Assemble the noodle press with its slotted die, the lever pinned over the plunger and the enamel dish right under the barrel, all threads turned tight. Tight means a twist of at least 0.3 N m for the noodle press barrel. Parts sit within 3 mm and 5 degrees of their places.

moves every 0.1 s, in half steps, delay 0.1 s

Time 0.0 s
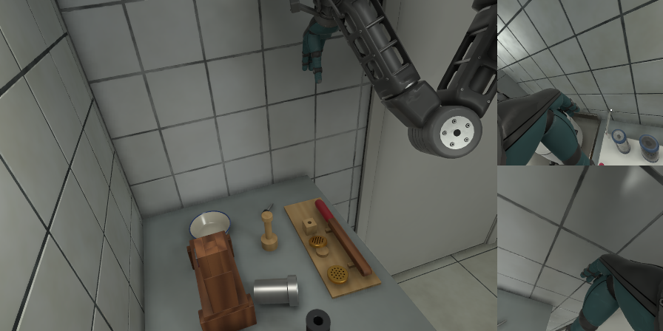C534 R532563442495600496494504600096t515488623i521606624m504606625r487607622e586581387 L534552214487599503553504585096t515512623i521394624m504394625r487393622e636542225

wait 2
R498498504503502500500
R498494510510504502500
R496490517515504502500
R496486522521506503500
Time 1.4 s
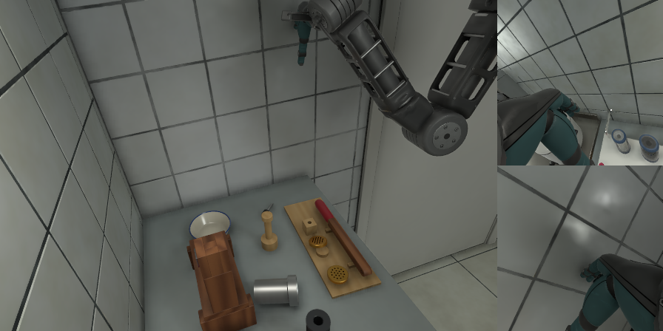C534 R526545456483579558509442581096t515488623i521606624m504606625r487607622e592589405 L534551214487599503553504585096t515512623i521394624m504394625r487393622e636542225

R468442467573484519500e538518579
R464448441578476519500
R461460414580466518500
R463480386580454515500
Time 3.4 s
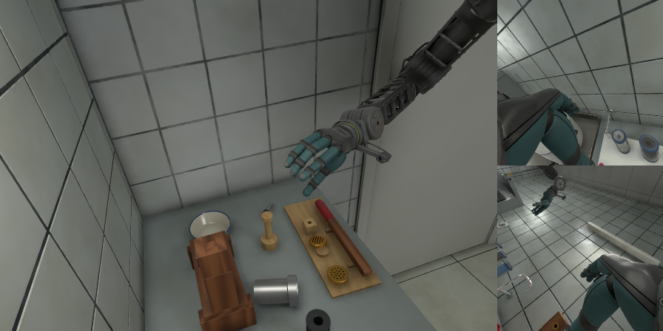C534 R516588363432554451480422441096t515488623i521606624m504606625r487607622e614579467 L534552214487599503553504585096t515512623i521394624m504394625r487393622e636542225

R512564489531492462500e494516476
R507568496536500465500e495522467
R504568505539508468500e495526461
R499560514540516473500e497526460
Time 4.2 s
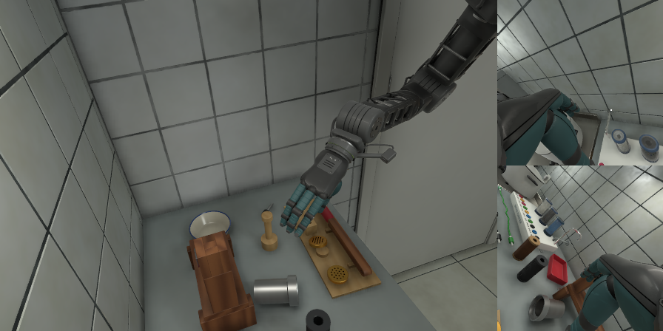C534 R518614369464593496443474422096t515488623i521606624m504606625r487607622e612587454 L534552214487599503553504585096t515512623i521394624m504394625r487393622e636542225

R496518546528538483500e495516461
R498510547528542486500e494514463
R500504545525542489500
R501498544520542490500
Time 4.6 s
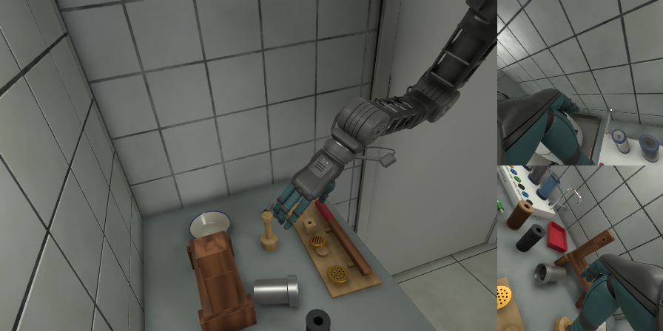C534 R518618380478595523421496439096t515488623i521606624m504606625r487607622e611590446 L534551214487599503553504585096t515512623i521394624m504394625r487393622e636542225

R504494541517542493500
R506490537516540494500
R511490533514538495500
R511488530513534497500
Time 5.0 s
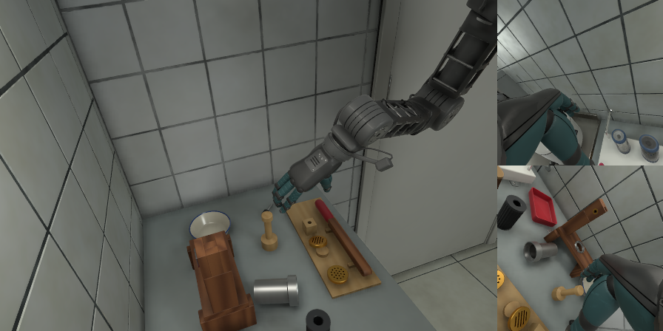C534 R519616389492592539406506466096t515488623i521606624m504606625r487607622e610593439 L534551214487599503553504585096t515512623i521394624m504394625r487393622e636542225

R511488525511532498500
R511488522510528499500
R510488518508524501500
R509488513506520500500
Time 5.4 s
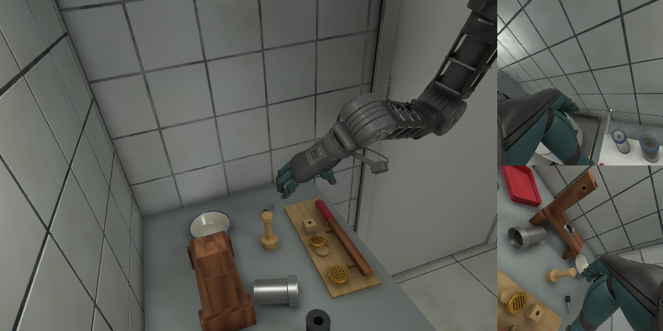C534 R522614395503589546401509488096t515488623i521606624m504606625r487607622e609594434 L534551214487599503553504585096t515512623i521394624m504394625r487393622e636542225

R508490509503516500500
R507494508503512500500
R504498505503508500500
hold
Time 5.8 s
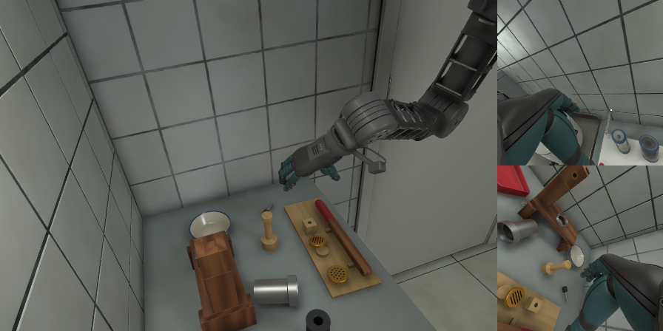C534 R524612397507588548400509499096t515488623i521606624m504606625r487607622e609594431 L534552214487599503553504585096t515512623i521394624m504394625r487393622e636542225

R500500500
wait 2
L499502514506502500500
L498504531510506502500
L498506555518510503500
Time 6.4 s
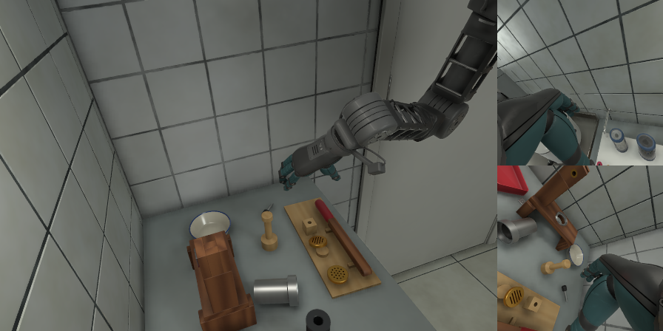C534 R524612397508587548400509500096t515488623i521606624m504606625r487607622e609594431 L534552216487599506554502584096t515512623i521394624m504394625r487393622e636542226

L500508575524512503500
L502508587530514503500
L506506588532514503500
L513504584534514505500
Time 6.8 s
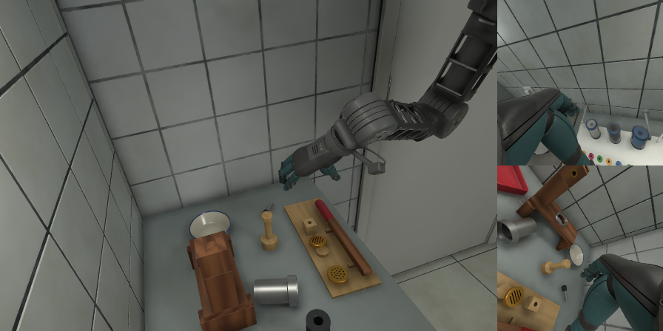C534 R524612397508587548400509500096t515488623i521606624m504606625r487607622e609594431 L534553232486596525561489578096t515512623i521394624m504394625r487393622e636545227

L518502580534514505500
L524498575534514502500
L527496570534514502500
L531496563532512503500
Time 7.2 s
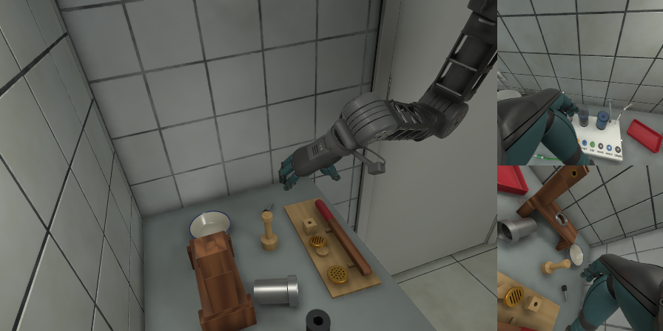C534 R524612397508587548400509500096t515488623i521606624m504606625r487607622e609594431 L537553250487587548569473567096t515512623i521394624m504394625r487393622e638551229

L532496554530512503500e528518502
L527496540524508503500
L517496525517506501500
L509498513
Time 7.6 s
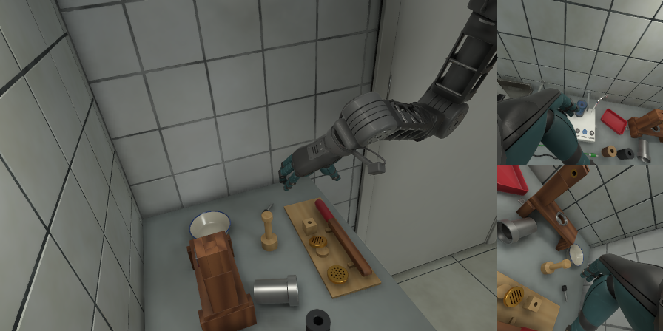C534 R524612397508587548400509500096t515488623i521606624m504606625r487607622e609594431 L543551261488575565574463556096t515512623i521394624m504394625r487393622e643555229

hold
hold
hold
B500504500
B500516499
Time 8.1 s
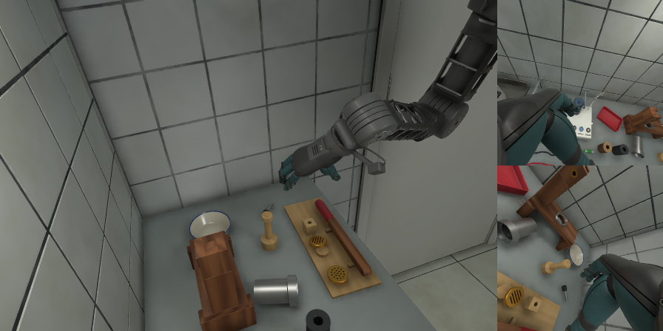C534 R524612397508587548400509500096t515488623i521606624m504606625r487607622e609594431 L544551262489574566575462554096t515512623i521394624m504394625r487393622e644555230

L500500497 B500527498
B500530498
B500521499
hold
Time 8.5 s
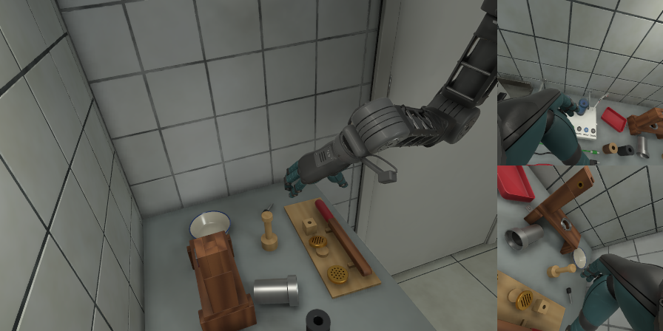C534 R527612388508587548400509500096t515488623i521606624m504606625r487607622e612594423 L546551253490574566575462554096t515512623i521394624m504394625r487393622e646555221

R498498507
hold
hold
hold
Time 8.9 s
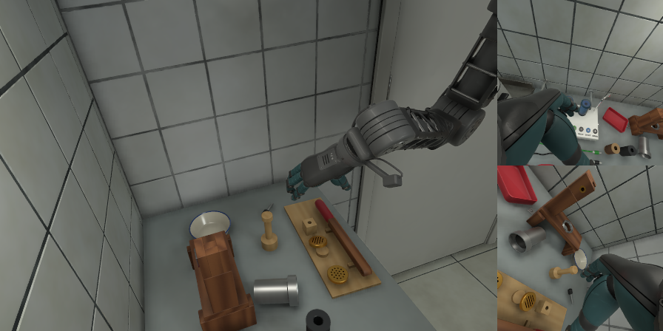C534 R527612387508587548400509501096t515488623i521606624m504606625r487607622e612594421 L547551252490574567575462554096t515512623i521394624m504394625r487393622e647555219

hold
R500502500 L500502500
R500512500e500512500 L500512500e500512500
R500528500e500528500 L500528500e500528500
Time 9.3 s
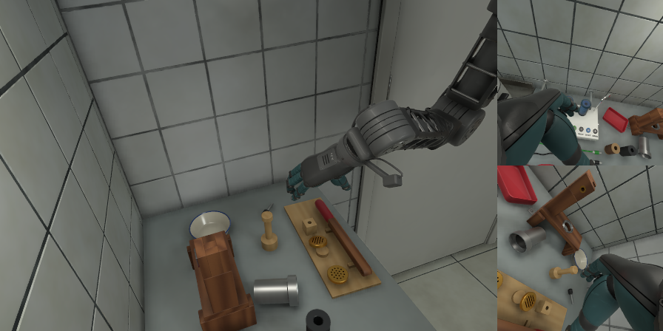C534 R527612387508587548400509501096t515488623i521606624m504606625r487607622e612594421 L547551252490574566575462554096t515512623i521394624m504394625r487393622e647555219

R500542500e500540500 L500544500e500542500
R500550500e503544500 L500550500e503546500
R500552500e503544500 L500552500e503546500
R500546500e501544502 L500546500e502544499
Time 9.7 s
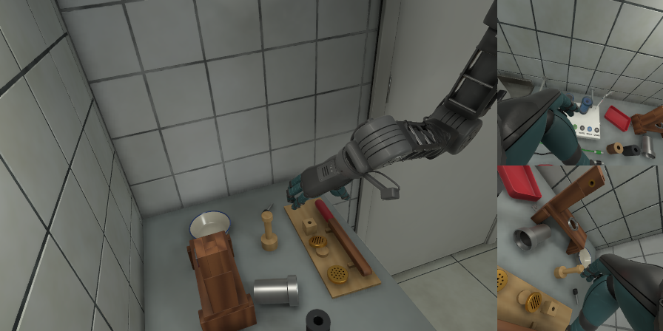C534 R527620387508587548400509501096t515488623i521606624m504606625r487607622e612601421 L547560252490574566575462554096t515512623i521394624m504394625r487393622e647563219

R500532500e497542500 L500532500e496540498
Re496526498 L500514500e494524500
hold
hold
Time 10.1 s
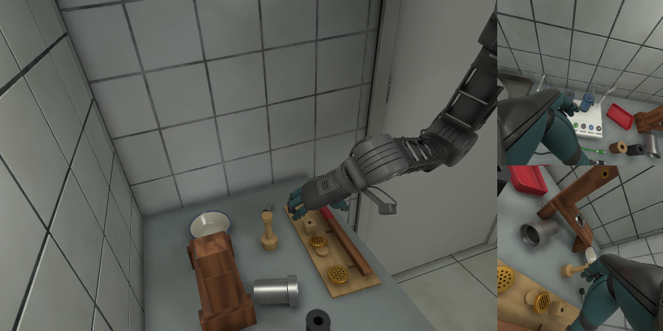C534 R527627387508587548400509501096t515488623i521606624m504606625r487607622e612609421 L547567252490574566575462554096t515512623i521394624m504394625r487393622e647571219

hold
hold
hold
Ri499500500m500493500r500499500
Ri497500500m500467494r500480501
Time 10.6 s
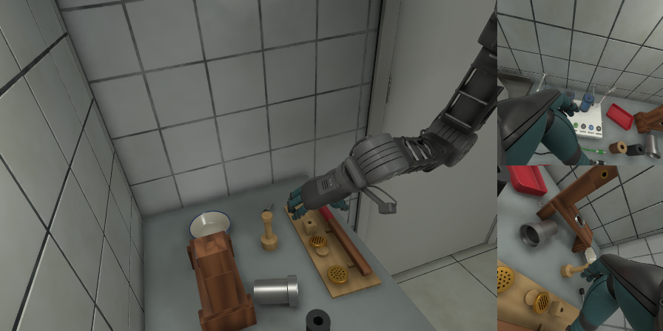C534 R527627387508587548400509501096t515488623i521606624m504606625r487607622e612609421 L547566252490574566575462554096t515512623i521394624m504394625r487393622e647571219

Ri495500500m501444473r501448487
Ri495500500m502448457r502437457
Rm502471460r502457447
Rr502485460
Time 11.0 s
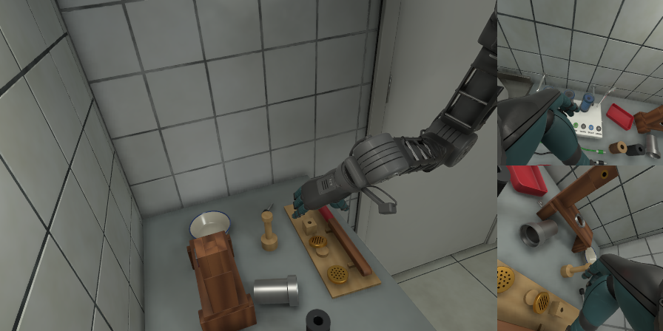C534 R527627387508587548400509501076t515488623i517605624m505552601r488555608e612609421 L547566252490574566575462554096t515512623i521394624m504394625r487393622e647571219

Rm501498491r501498486
Rm500500494r500500494
Rm500500496
Rt500503501i500494501
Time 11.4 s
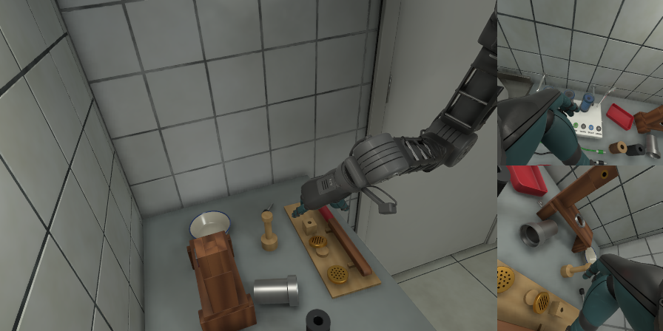C534 R527627387508587548400509501072t515488623i515605624m506543577r490540569e612609421 L547566252490574566575462554096t515512623i521394624m504394625r487393622e647571219

R500504500t500512502i500483502
R498510501t500511501i500483501
R498518501t500513500i500487500
R498524504t500509500i500495500
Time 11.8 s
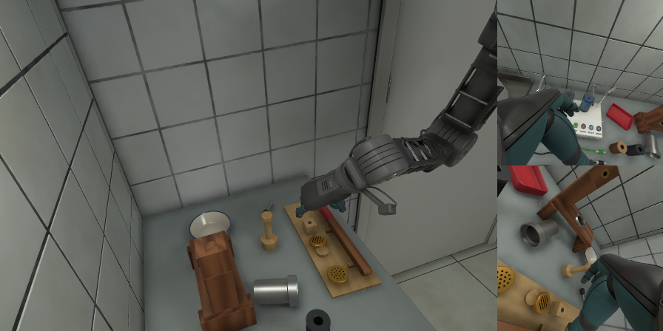C534 R527628387508587548400509501055t515497625i515591625m506544574r490540566e612609421 L547566252490574566575462554096t515512623i521394624m504394625r487393622e647571219

R498528504t500511500i500495500
R500530503t500504500i500494500
R498530501i500498500
R501532502t500501500i500498500
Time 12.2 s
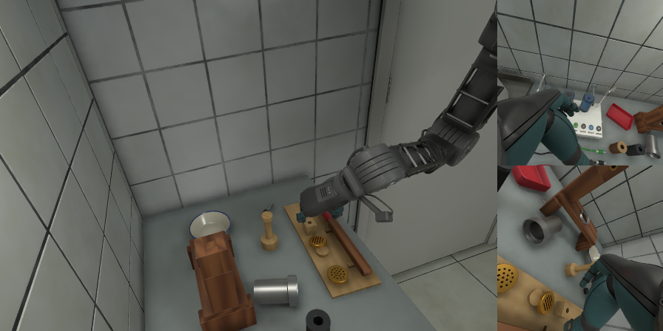C534 R527633388508587548400509501040t515508625i515583625m506544574r490540566e614609422 L547567252490574566575462554096t515512623i521394624m504394625r487393622e647571219

R501532502t500508500i500492500m500500498r500500499
R500532500t499500500i500499500m500500499r501500500
R500532500t500501500i500502500m500500501
R500530500t500499500m500500501r500500501
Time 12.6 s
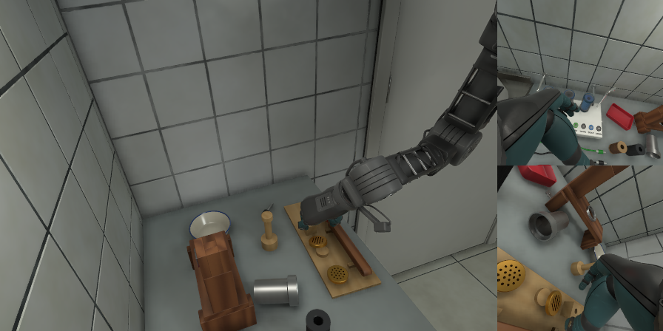C534 R527640388508587548400509501033t515512625i515577625m506544573r490540566e616610422 L547567252490574566575462554096t515512623i521394624m504394625r487393622e647571219

R501530502
R500528503
R500524503
R501516502
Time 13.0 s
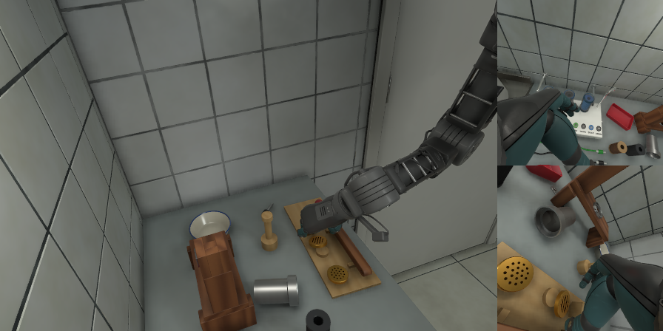C534 R527646388508587548400509501037t515511625i515582625m506544574r490540566e617610422 L547566252490574566575462554096t515512623i521394624m504394625r487393622e647571219

hold
R500502500
hold
hold
R501516504
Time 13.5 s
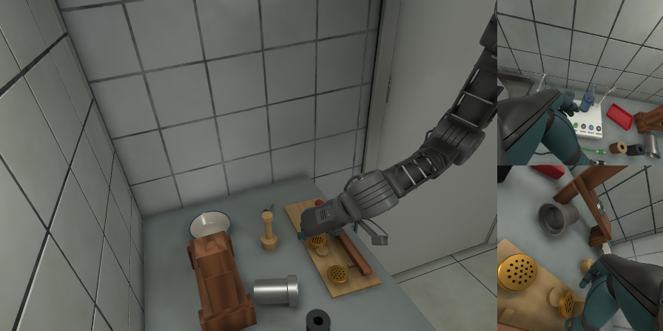C534 R527648389508587548400509501037t515511625i515582625m506544574r490540566e618610422 L547567252490574566575462554096t515512623i521394624m504394625r487393622e647571219

R501530507
R502532509
R500524506t500505500i500495500
R501516504497500500500
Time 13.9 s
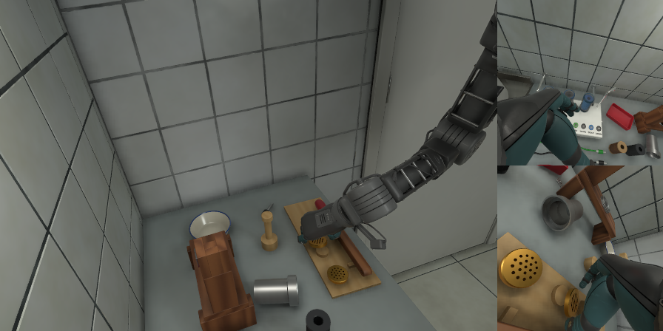C534 R527653390508587548400509501037t515511625i515582625m506544574r490540566e619610423 L547567252490574566575462554096t515512623i521394624m504394625r487393622e647571219

R500508503t500505500i500495500
R501504502t500504500i500495500
R500502500503500500500t500504500i500495500
Rt500504500i500495500
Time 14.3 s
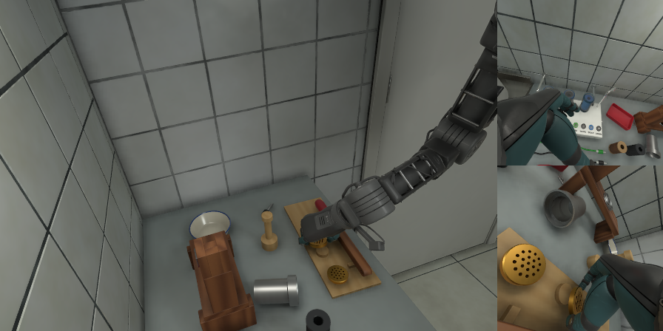C534 R527655390508588547400509500029t515516625i515576625m506544574r490540566e619610423 L547567252490574566575462554096t515512623i521394624m504394625r487393622e647571219

Rt500505499i500495499r500500499
Rt501512498i502489498m500500497r500500497
Rt501517496i502483496
R500498500m500500497r500500497
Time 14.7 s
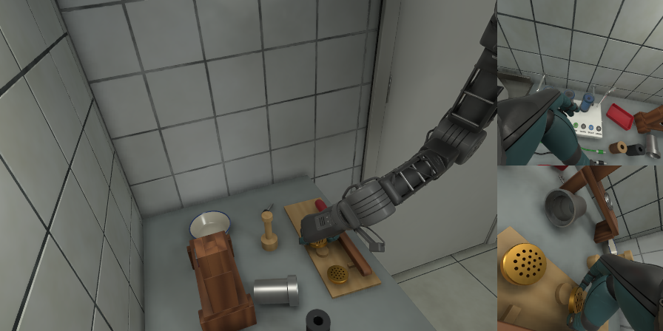C534 R527655391508587548400509501026t515518624i515575625m506544573r490540565e619610423 L547567252490574566575462554096t515512623i521394624m504394625r487393622e647571219

R500494500t501518496i502482496m500500497r500500497
R499486498500498500500m500500497
R493476498501492502500m500500497r500500497
R488466495503484503500
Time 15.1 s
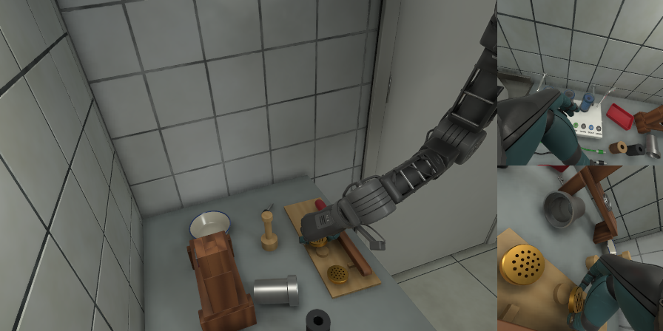C534 R527653390508587548400509500025t515519624i515574625m506544569r490540561e619610423 L547567252490574566575462554096t515512623i521394624m504394625r487393622e647571219

R478464490502476506500m500500497r500501497
R468466485502468506500e477490531
R462472481502464506500
R455474479504462507500t501517497m500500497r500501498
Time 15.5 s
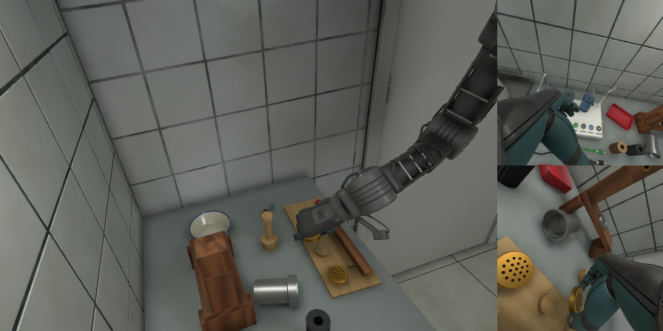C534 R521646388495586550402506481025t515519624i515574625m506544566r490541558e616608428 L547567252490574566575462554096t515512623i521394624m504394625r487393622e647571219

R452476479502462506500
R449478478502462506500
R447478480504462507500m500501499r500501499
R447480480504464507500
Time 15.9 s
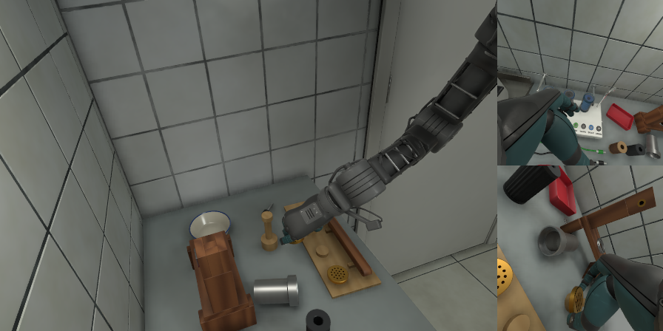C534 R510641383477584549411502455026t515518624i515574625m506544563r490542556e609606433 L547567252490574566575462554096t515512623i521394624m504394625r487393622e647571219

R447480480501464507500
R447480480501462507500
R449482481502462506500
R449482484504462507500
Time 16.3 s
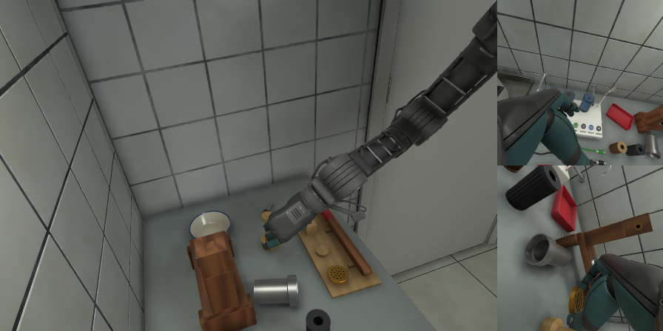C534 R499637378461582542426499432026t515518624i515574625m506545563r490543556e601602437 L547567252490574566575462554096t515512623i521394624m504394625r487393622e647571219

R449482484504462507500
R450484483502462506500
R450484483501462507500
R451486484501462507500
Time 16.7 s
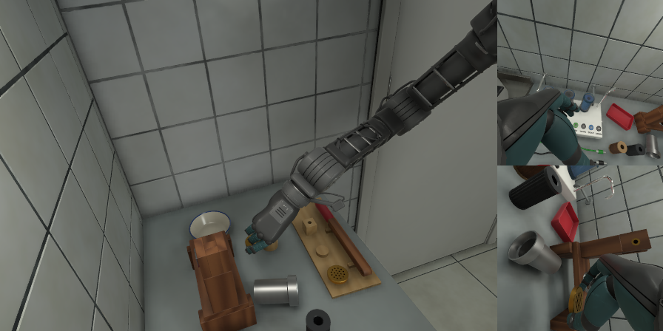C534 R488634374447578532448499415026t515518624i515574625m506545563r490543556e591596441 L547567252490574566575462554096t515512623i521394624m504394625r487393622e647571219

R453490486502462506500
R451490484504462507500
R453494483504462507500
R456500480502464506500
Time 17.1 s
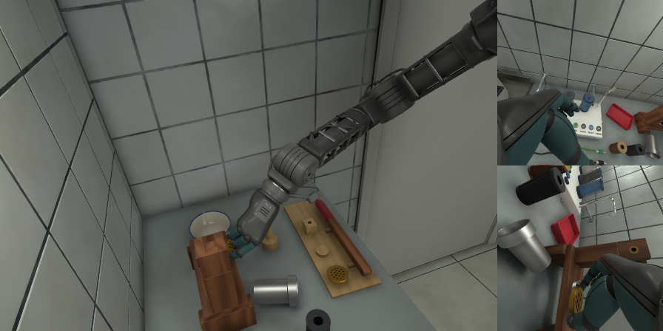C534 R477632370436575517473499404026t515518624i515574625m506545563r490543556e581587444 L547567252490574566575462554096t515512623i521394624m504394625r487393622e647571219

R460504482502468506500
R466506482501472504500
R473510484503476503500
R480508486503480503500
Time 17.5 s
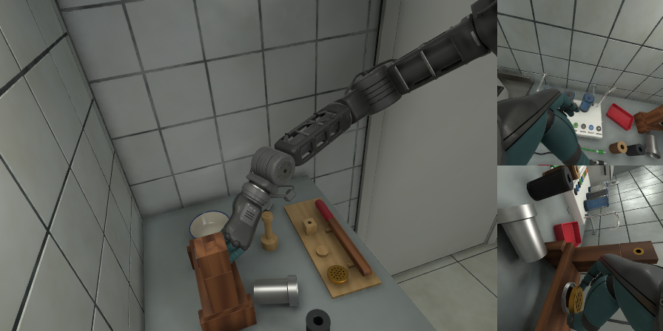C534 R469633366431572504495500400026t515518624i515574625m506545563r490543556e572579442 L547567252490574566575462554096t515512623i521394624m504394625r487393622e647571219

R488504489500488503500
R493502495498494501500
R497502497
hold
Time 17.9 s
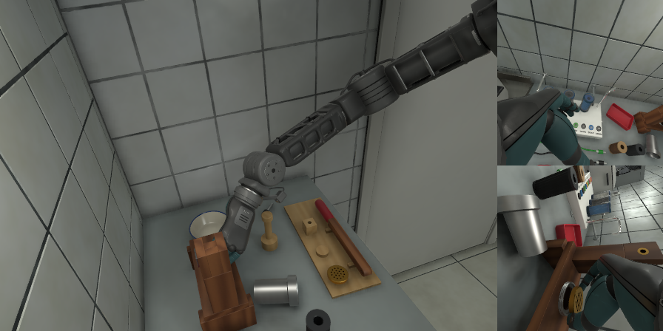C534 R466634364430571498503501400026t515518624i515574625m506545563r490543556e569578439 L547567252490574566575462554096t515512623i521394624m504394625r487393622e647571219

hold
hold
R502506499
R502512496
R502514496
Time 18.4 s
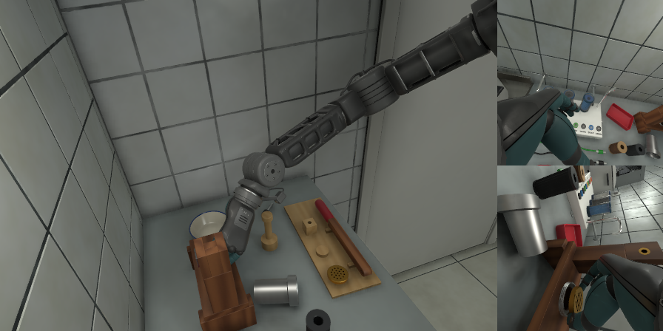C534 R466634364430571498503501400026t515518624i515574625m506545563r490543556e568578438 L547567252490574566575462554096t515512623i521394624m504394625r487393622e647571219

R502512499t501513498i501487498
Rt500505500i500496500
Rt500499500i500501500
Rt501497500i501503500
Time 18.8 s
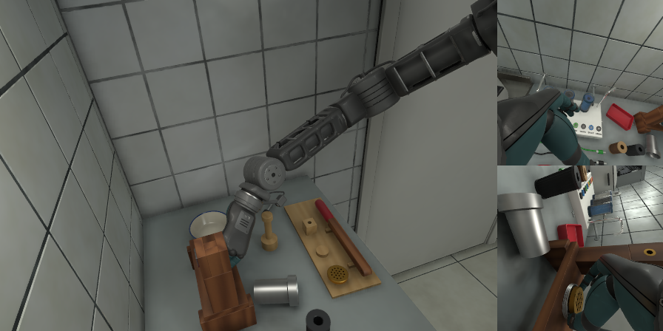C534 R466636363429571498503500400027t514518624i515575625m506545563r490543556e569579437 L547566252490574566575462554096t515512623i521394624m504394625r487393622e647571219

Rt501495500i501505500
R500504503t501493500i500507500m500499505r500498504
Rt501493500i500507500m500498507r500497506
Rt501496500i500505500m500498508r500498508
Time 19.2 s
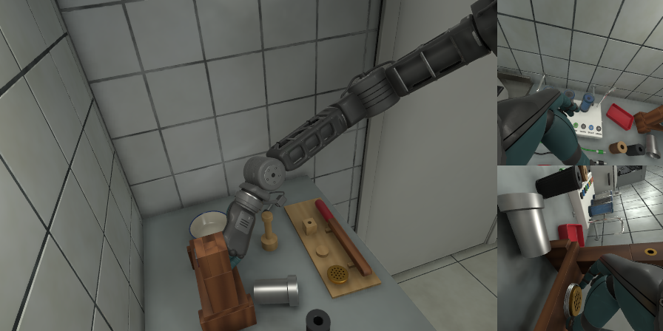C534 R466636363430571498503501400035t515512624i515581625m506544565r490542558e569579437 L547567252490574566575462554096t515512623i521394624m504394625r487393622e647571219

Rt500499500i500501500m500500506
Rt500501500i500498500m500501504r500500504
Rm500501503
Rt500501500
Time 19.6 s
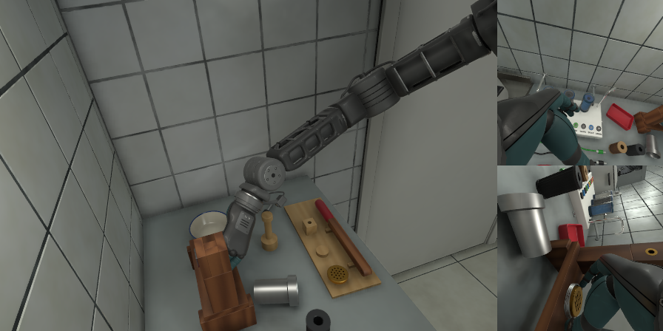C534 R466637363430571498503501400038t515510624i515583625m506543573r490540565e569579437 L547567252490574566575462554096t515512623i521394624m504394625r487393622e647571219

Rr500500501
R502498499499500498500t500496500i500505500
R511494501496500495500
R525488504495502491500t500496500
R548488506492504485500
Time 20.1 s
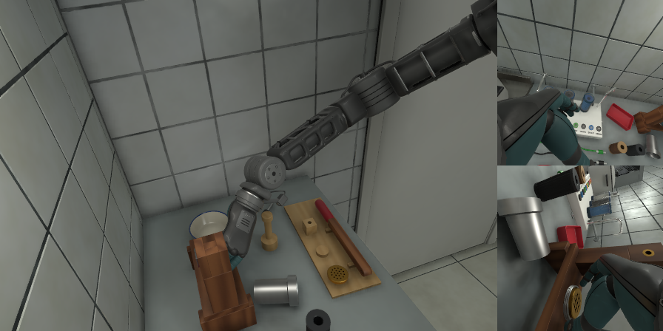C534 R468636363431573497503499400042t515508624i515586625m506544574r490540566e569579438 L547566252490574566575462554096t515512623i521394624m504394625r487393622e647571219

R565492501488506481500
R578508492487506477500e526496541
R579522484486506475500
R564534476487506477500
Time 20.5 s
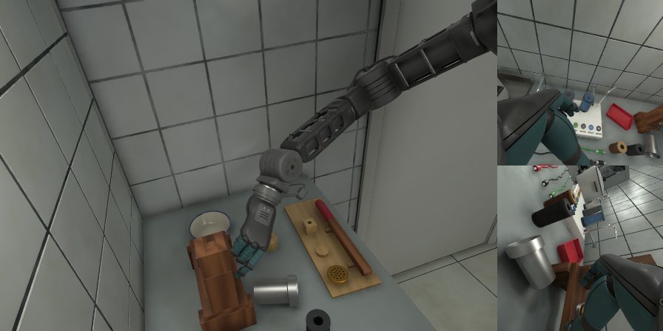C534 R483636363442581494498491400044t515507624i515587625m506544574r490540566e574578446 L547567252490574566575462554096t515512623i521394624m504394625r487393622e647571219

R547540472488504481500
R529538472490504485500
R517534480492504488500
R508524488496502493500
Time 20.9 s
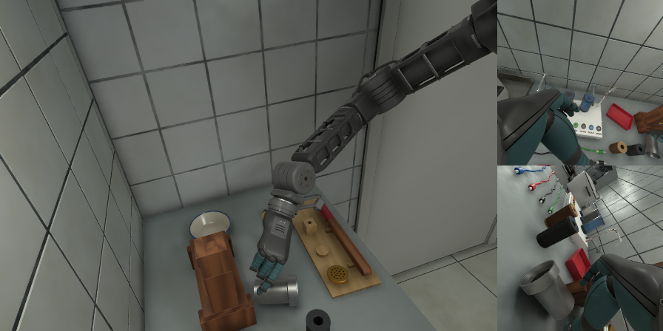C534 R492644357453588489493484402044t515507624i515587625m506544574r490540566e577581446 L547567252490574566575462554096t515512623i521394624m504394625r487393622e647571219

R505512493499500496500
R500504497
R500502500
hold
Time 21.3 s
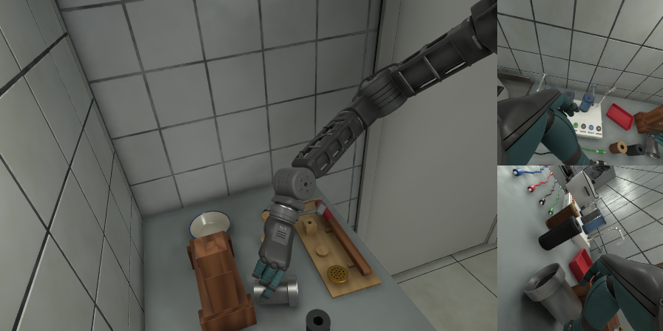C534 R493646356456589488492483402044t515507624i515587625m506544574r490540566e577583444 L547567252490574566575462554096t515512623i521394624m504394625r487393622e647571219

hold
R496516498
R493530498
R495532497
R495524497t500506500i500494500
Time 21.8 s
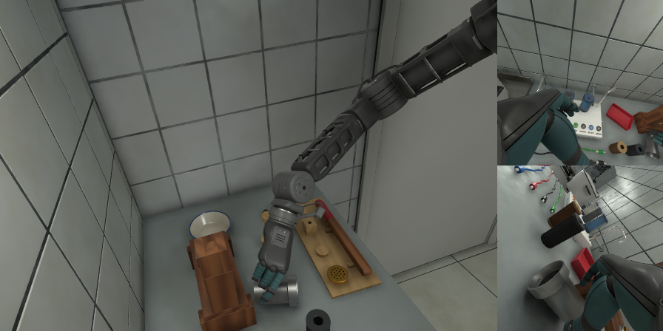C534 R492650356456589488492483402044t515507624i515587625m506544574r490540566e576584442 L547567252490574566575462554096t515512623i521394624m504394625r487393622e647571219

R494516500499500498500
R497508500500500497500
Rt500504500i500495500
R500500500500500503500t500503500i500495500
